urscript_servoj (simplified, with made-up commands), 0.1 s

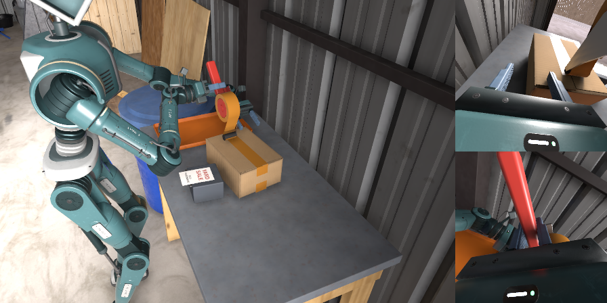R joints 45 9 -74 104 -36 -68 -144, 521 87 1077, 96 28 0, 22 -76 61, 22. L joints 52 12 -37 31 113 -67 -97, 632 63 907, 22 -93 -30, -97 -23 1, 70. Torso joints 455. Base. Camera 272 -1116 1609, 18 81 -56, 97 -23 -1
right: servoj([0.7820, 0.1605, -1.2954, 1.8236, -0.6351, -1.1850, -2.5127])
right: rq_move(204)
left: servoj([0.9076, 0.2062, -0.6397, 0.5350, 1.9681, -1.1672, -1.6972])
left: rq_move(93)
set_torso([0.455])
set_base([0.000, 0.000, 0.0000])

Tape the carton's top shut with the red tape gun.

right: servoj([0.7887, 0.0744, -1.3383, 1.7448, -0.6599, -1.2059, -2.5375])
right: rq_move(255)
left: servoj([0.9086, 0.2039, -0.6474, 0.5202, 1.9548, -1.1608, -1.7086])
